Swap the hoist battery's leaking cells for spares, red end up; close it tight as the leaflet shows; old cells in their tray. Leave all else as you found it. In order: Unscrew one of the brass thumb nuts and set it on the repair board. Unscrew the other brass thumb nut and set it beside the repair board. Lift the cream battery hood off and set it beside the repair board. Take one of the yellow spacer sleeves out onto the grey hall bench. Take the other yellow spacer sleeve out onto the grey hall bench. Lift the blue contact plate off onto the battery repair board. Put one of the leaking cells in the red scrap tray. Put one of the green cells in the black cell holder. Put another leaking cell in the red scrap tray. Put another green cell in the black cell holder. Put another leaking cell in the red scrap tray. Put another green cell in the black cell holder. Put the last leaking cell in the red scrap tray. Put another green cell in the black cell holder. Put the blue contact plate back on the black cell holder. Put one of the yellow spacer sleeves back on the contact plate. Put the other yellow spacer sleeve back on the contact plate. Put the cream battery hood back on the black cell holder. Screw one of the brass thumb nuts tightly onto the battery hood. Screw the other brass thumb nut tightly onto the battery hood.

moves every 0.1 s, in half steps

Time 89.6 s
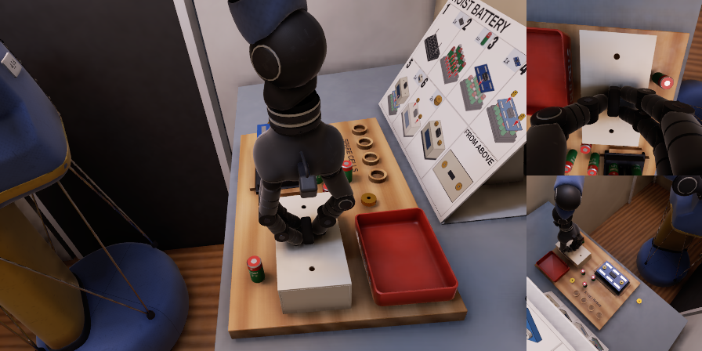C539 R501601337499600500400499498014t500481677i515517678m485517678e412472288

Rt500497500i500504500m500504500
Rt500493500i500507500m500507500
hold
Rt500497500
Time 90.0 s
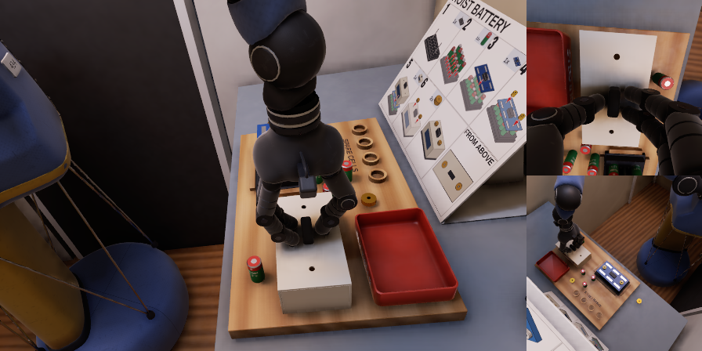C539 R501601337500600500400500498026t500475677i515523678m485523678e412472288

R497492503m500503500
R497474503
R495456512m500501500
R489456543m500499500
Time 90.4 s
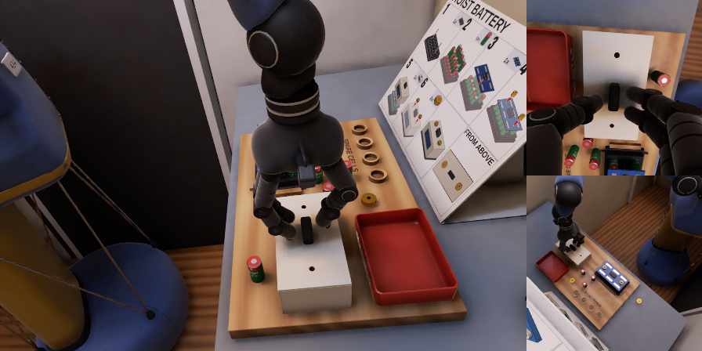C539 R501597339500600500400500498029t500474677i515525678m485525678e411470289

R481468576m500499500
R479484598
R477492609
R475498614502502501500
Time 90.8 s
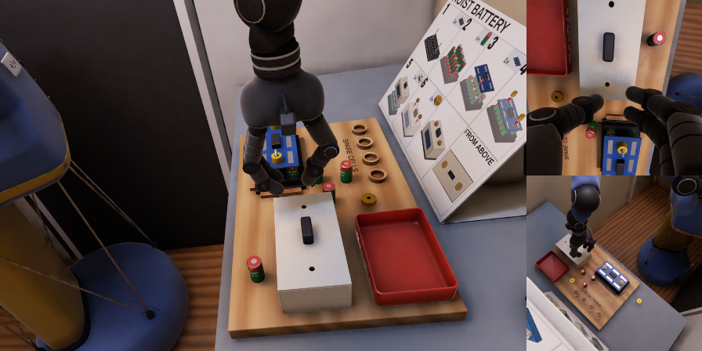C539 R497593358500600499400500498028t500474677i515525678m485524678e417468294

R475498611
R476498604
R478498592
R482502569
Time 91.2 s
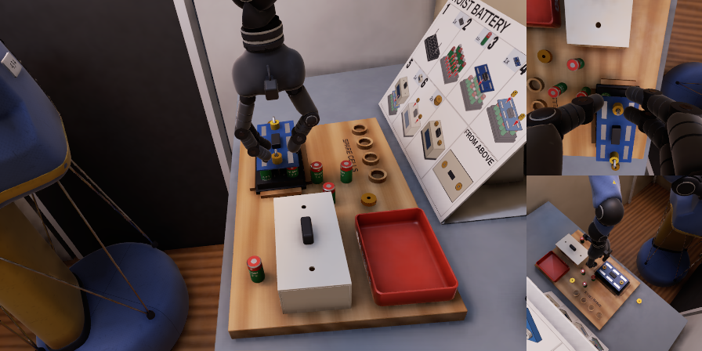C539 R493593381500600499400500499028t500474677i515525678m485524678e427465304

R489506543
R494504519
R498498506
hold
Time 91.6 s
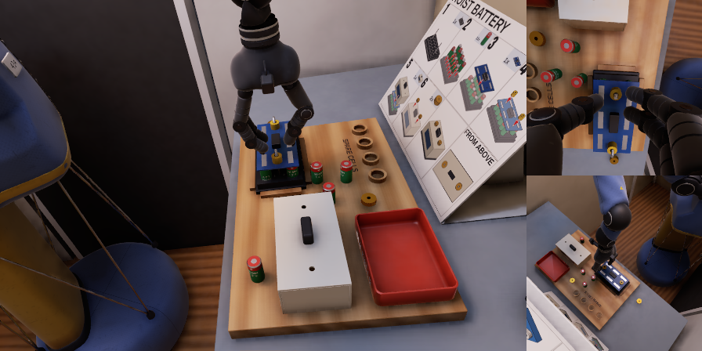C539 R492594386499600499400499499028t500474677i515525678m485524678e430465307

hold
R497512503t500501500i500499500m500499500
R496526505t500504499i500497499m500497499
R497530503t500501500i500499500m500499500
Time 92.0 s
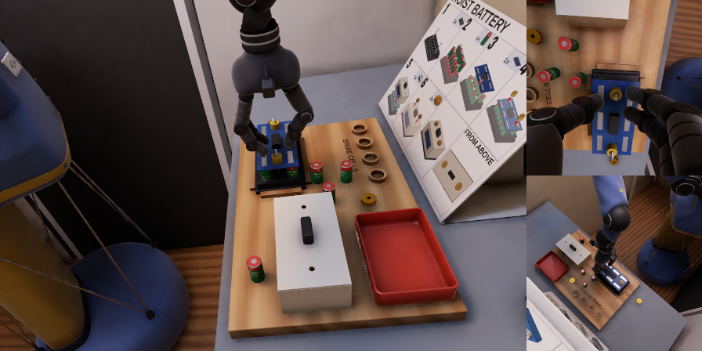C539 R492597387499600500400499499026t500475677i515524678m485524678e432466307

R497526500t500503499i500497499m500497499
R496522502t500499500i500499500m500500501
R496516502
R497508500m500501500
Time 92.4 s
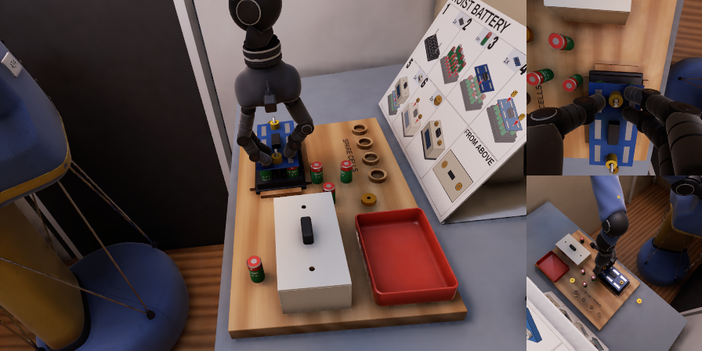C539 R491603387499600500400499499024t500476676i515522678m485523678e434469307

hold
Rt500503500i500496500m500495499
Rt500504500m500495500
Ri500496500
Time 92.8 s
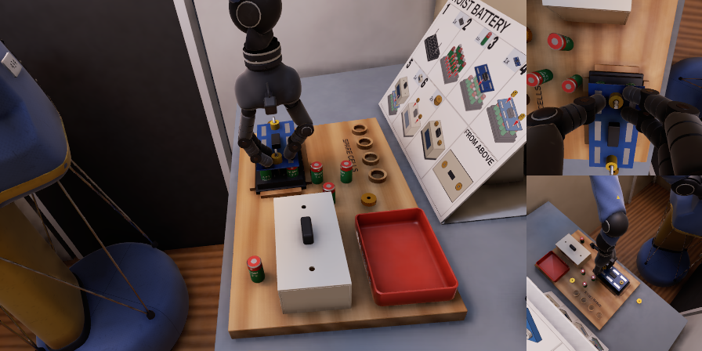C539 R491603387499600500400499499020t500478676i515520678m485520678e434469307

Rt500504500i500496500m500496500
Rt500504500i500496500m500496500
Rt500504500i500496500m500496500
Rt500501500i500499500m500496500
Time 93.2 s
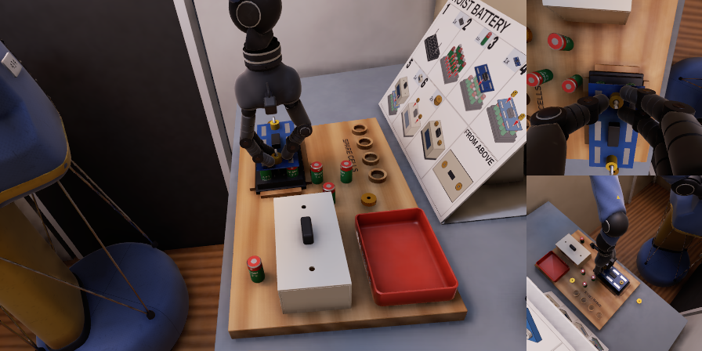C539 R491603387499600500400499499012t500482676i515516678m485515678e434469307

Rt500499500i500501500m500496500
Rm500495500
Rm500495500
Rm500495500
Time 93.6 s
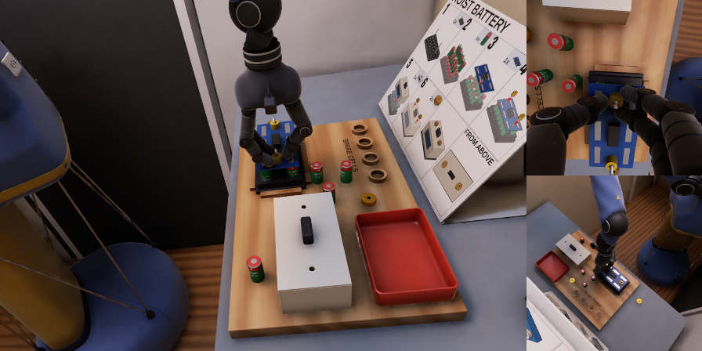C539 R491603387499600500400499499011t500481676i515517678m485511678e434469307

Rt500501499i500498499m500499499
Rt500505499i500496499m500498499
Rt500506498i500495498m500498498
hold
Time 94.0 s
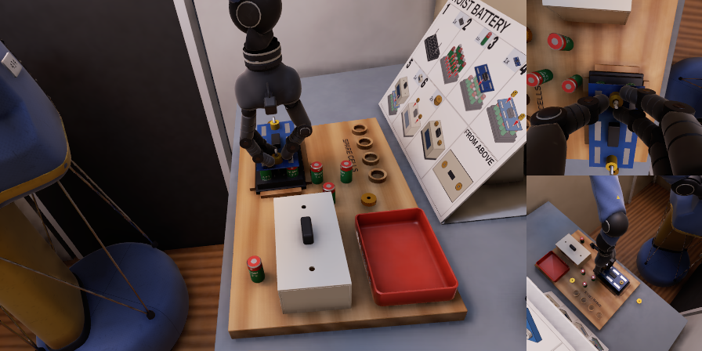C539 R491603387499600500400499499008t500482676i515516678m485509678e434469307

Rt500503499i500496499m500498499
hold
Rm500499500
hold
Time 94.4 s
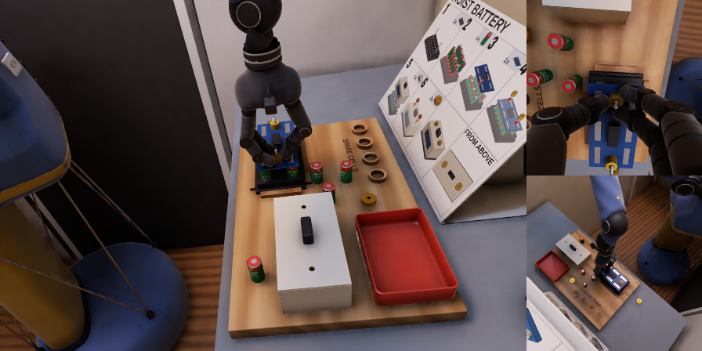C539 R491603387499600500400499499008t500483676i515516678m485509677e434469307

R497494500
R497482500
R497468500
R497450500
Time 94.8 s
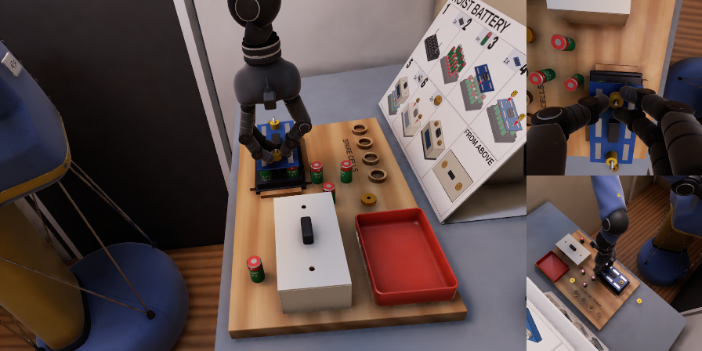C539 R491600387499600500400499499008t500483676i515516678m485509677e433468307

R499440507
R506456539
R515480574
R521500595
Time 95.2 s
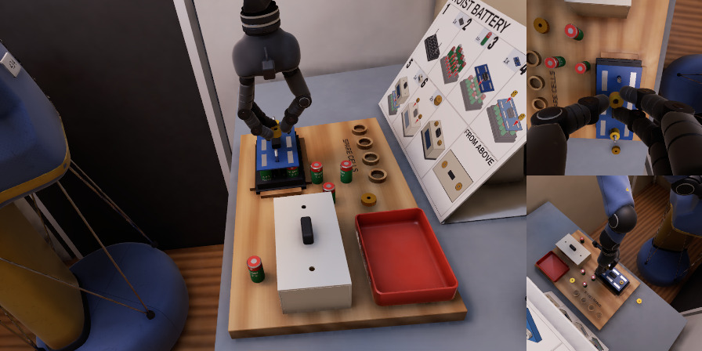C539 R493591395500600500400500499008t500483676i515516678m485509677e434461314

R521508601500502500500
R520512599t500504499i500495498m500498499
R520514599
R519528594
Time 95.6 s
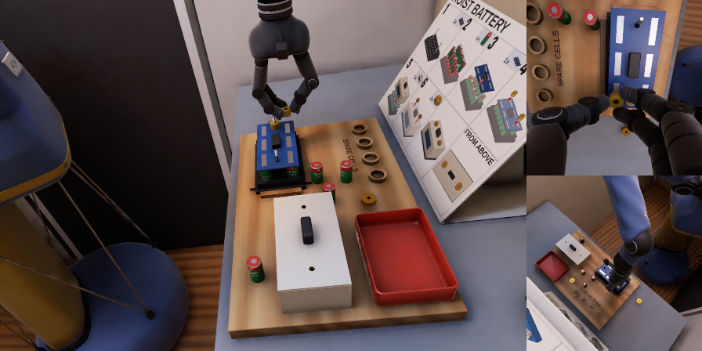C539 R499594416499600498400499500007t500483676i515516678m485509677e447457335

R519542591503502500500t500505498i500495498
R517552587
R517556584
R516558583
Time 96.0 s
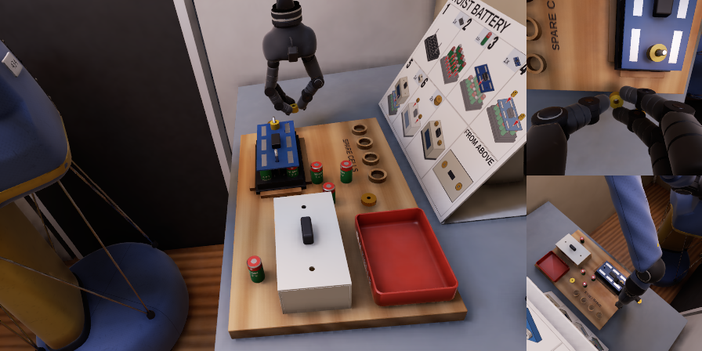C539 R504606436499600498400499501007t500483676i515516678m485509677e459460355

R515560577503502497500
R511560557e554564536
R507556535t500503499i500496499e552584501
R504544511t500501500i500499500m500499500e536566489
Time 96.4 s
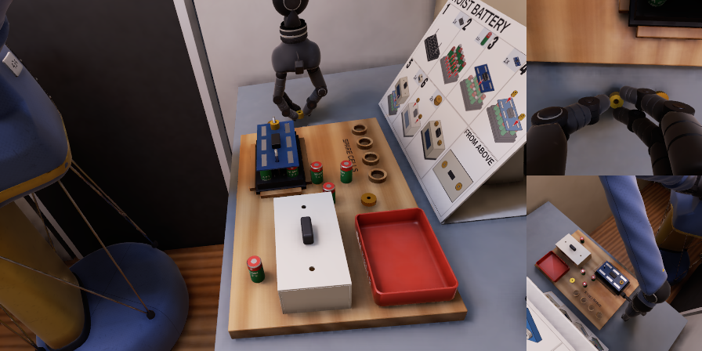C539 R507619448499600499400499502007t500483676i515516678m485509677e470471365

R500528503t500499500i500501500m500501500
R496512502t500498500i500502500m500502500
Rt500497500i500503500m500504500
Rt500496500i500504500m500505500
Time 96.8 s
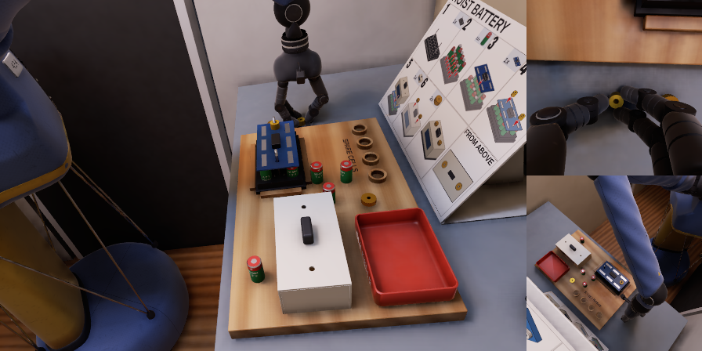C539 R507623449500600499400500502011t500481676i515518678m485510677e472475365

Rt500494500i500506500m500512500
Rt500497500m500510501
Ri500505500
hold
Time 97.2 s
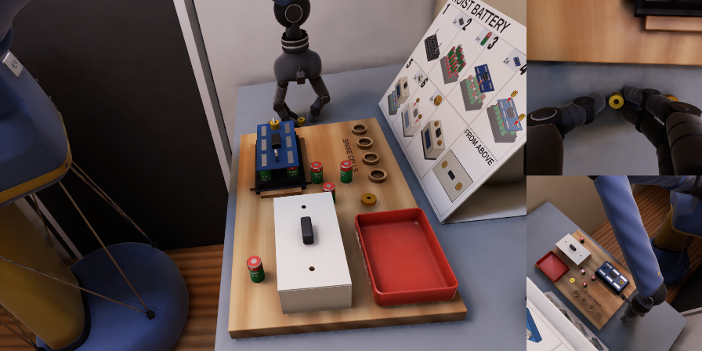C539 R507623449500600499400500502023t500476676i515523678m485521678e472475365

Ri500503500m500502500
Ri500501500
Ri500499500
hold
Ri500499500m500499500
Rt500503499i500498499m500497499
Rt500506498i500497499m500495499
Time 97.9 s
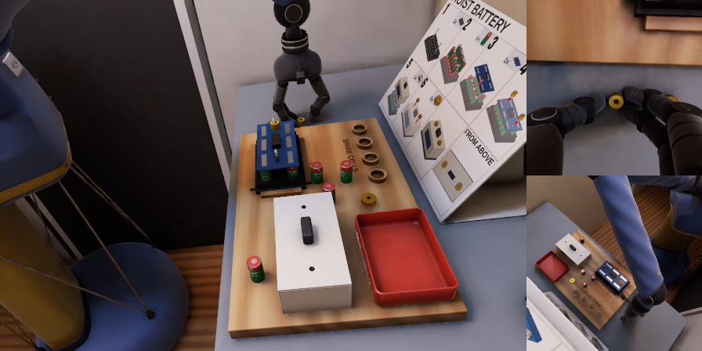C539 R507623449500600500400500502024t500477676i515524678m485522678e472475365

R496484499t500505499m500497499
R495458496t500500501i500499500m500501500
R487434478t500495502i500501501m500504501
R474418448500498500500t500494501
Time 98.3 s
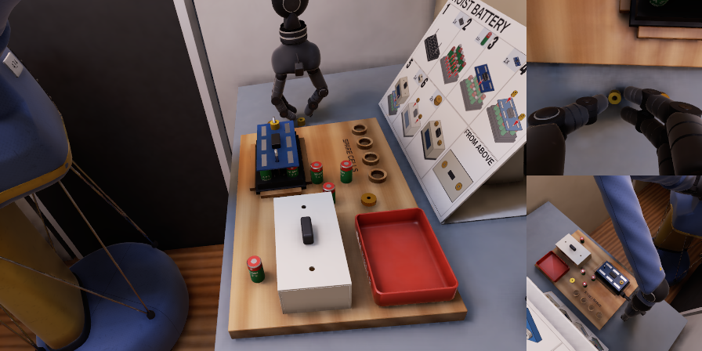C539 R506616446500600500400500502020t500479676i515522677m485520677e468471361

R464410426m500503501
R460410418500498500500t500498500e443474401
R457422415499498502500e443484401
R456440414496496502500e445494405
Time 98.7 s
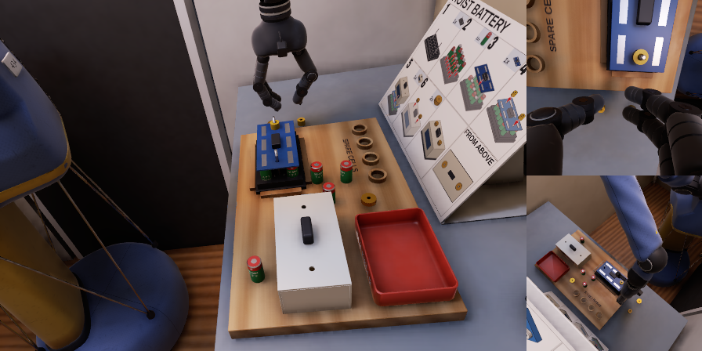C539 R497598429500600501400500500026t500475676i515523678m485523678e455464338

R462464425e458506421
R472488444e475512444
R482504469e491510471
R492504488499500502500e498506490
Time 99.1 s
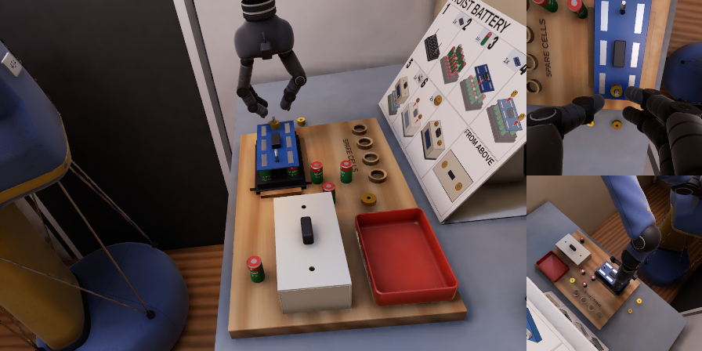C539 R491594417500600500400500499026t500475676i515523678m485523678e448466325

Re501502498
hold
hold
R497510500498500499500t500501500i500499500m500499500
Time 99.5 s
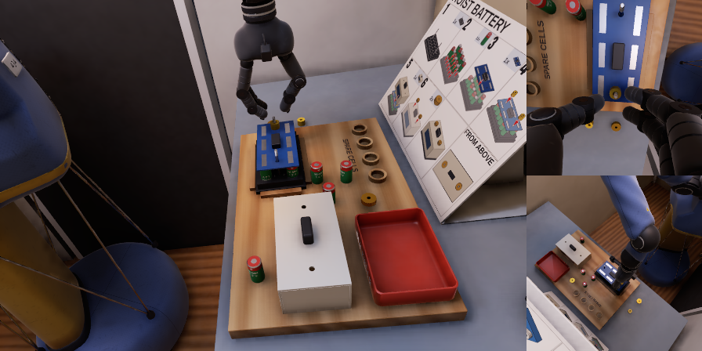C539 R491594417499600500400499499026t500475676i515523678m485523678e448466325

R498522499
R500528500
R499526502
R496522502500500500500
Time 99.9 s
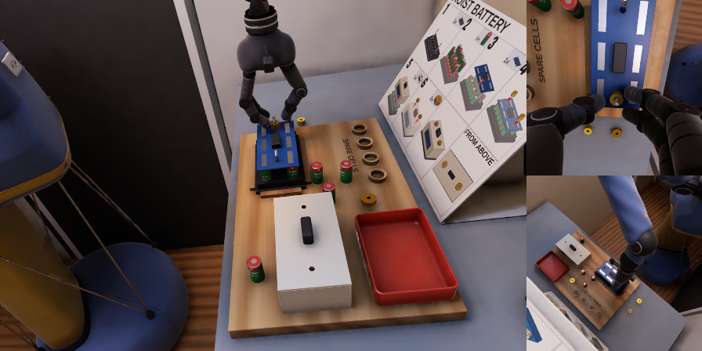C539 R492600416500600499400500499024t500476676i515522678m485522678e450468327

R496516502
R497508500
hold
hold
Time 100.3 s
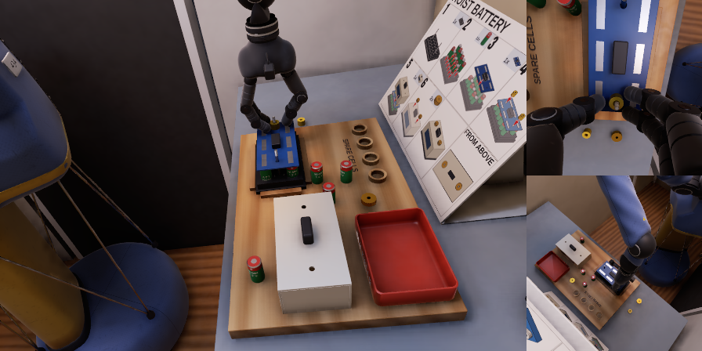C539 R491603416500600499400500499024t500476676i515522678m485522678e452469327

Rt500504500i500496500m500496500
Rm500495500
Rt500504500i500495500m500495500
Rt500504500i500495500m500495500
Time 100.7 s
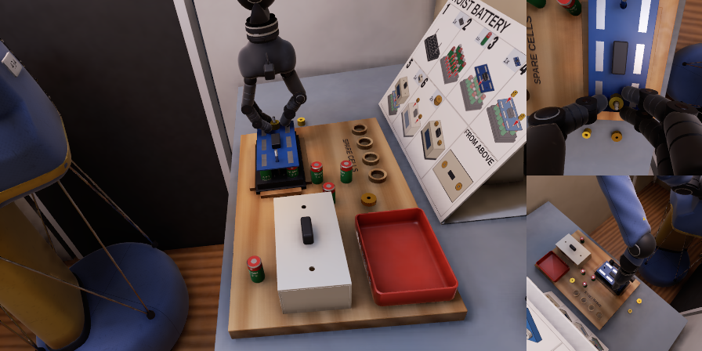C539 R491603416500600499400500499016t500480676i515519678m485518678e452469327

Rt500504500i500495500m500495500
Rt500504500i500495500m500495500
Rt500499500i500495500m500499500
Rt500501499i500499499m500499499
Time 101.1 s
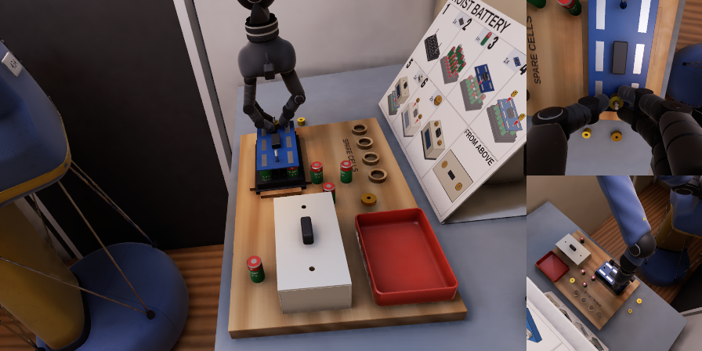C539 R491603416500600499400500499011t500481677i515514678m485515679e451469327

Rt500505498i500498499m500497498
Rt500507498m500496499
Rt500505499
hold
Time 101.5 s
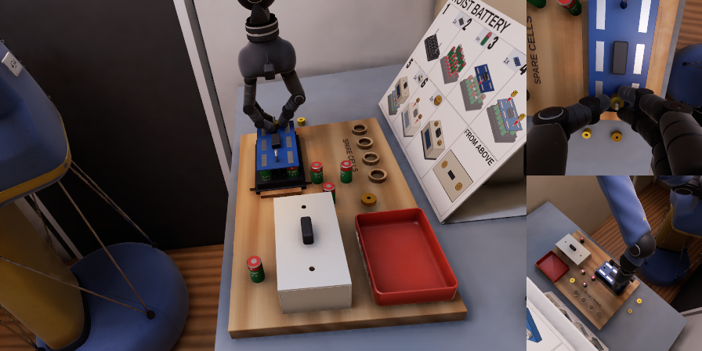C539 R491603416500600499400500499009t500483676i515514678m485515678e452469327

hold
R497484500
R497466500i500497499
R496448502m500496498
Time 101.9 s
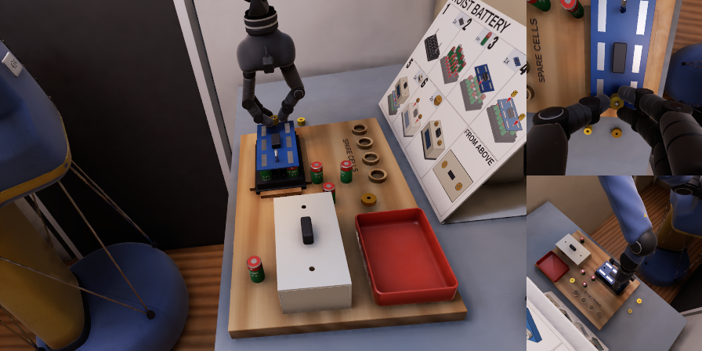C539 R491599416500600500400500499009t500483676i515514678m485515679e450467326

R493444508
R481468531500508500500e501488517
R466502555499516502500t500505498i500497499m500495498e523496541
R458534567499520502500t500506498m500494498e538504557
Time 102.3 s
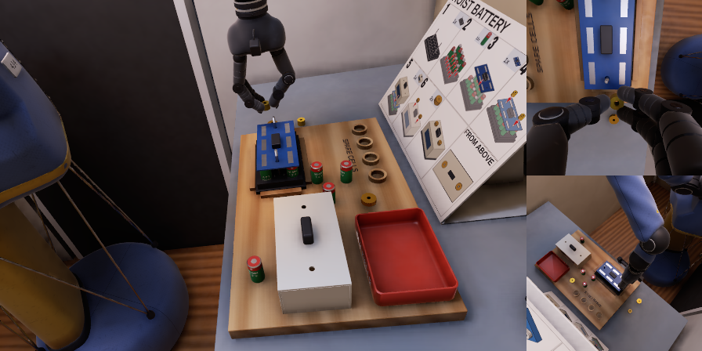C539 R487595425499600499400500507008t500484676i515513678m485515678e450464331

R458550570500520500500e544510562
R458556567501520498500e546516563
R458558567501518498500i500497499e547520565
R457560568503518500500
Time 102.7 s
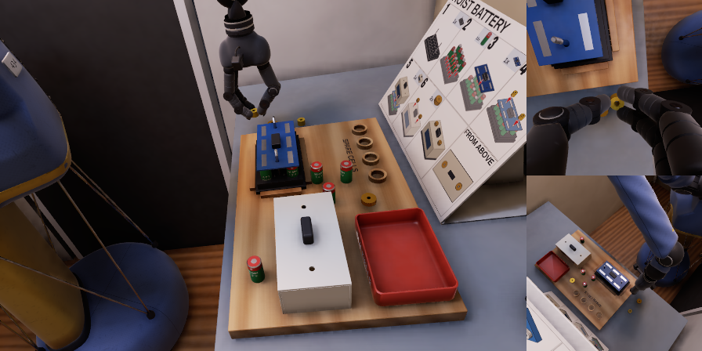C539 R478608439500600498402501521007t500484676i515513678m485515678e459465347

R458560564503518500500
R471558546503514500500
R483554525503508500500t500504499i500498499m500496499
R492542509t500501500i500499500m500499500
